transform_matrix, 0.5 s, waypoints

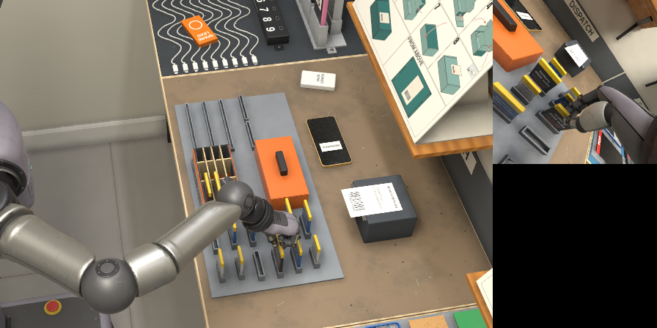R 600 -186 89, 0 0 -100, 100 0 0, 2, tips 12 31 105, 20 45 106, 6 46 105, -8 34 54. Base. Camera 309 -1100 1433, 15 64 -76, 98 -20 3
matrix: -0.003 1.000 0.001 0.600 1.000 0.003 -0.002 -0.186 -0.002 0.001 -1.000 0.089; gripper: 0.002; thumb: 0.012 0.031 0.105; index: 0.020 0.045 0.106; middle: 0.006 0.046 0.105; ring: -0.008 0.034 0.054
base: 0.000 0.000 0.000

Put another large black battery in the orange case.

matrix: -0.003 1.000 0.005 0.592 1.000 0.003 -0.002 -0.167 -0.002 0.005 -1.000 0.166; gripper: 0.000; thumb: 0.013 0.042 0.101; index: 0.018 0.040 0.104; middle: 0.005 0.041 0.103; ring: -0.008 0.034 0.051
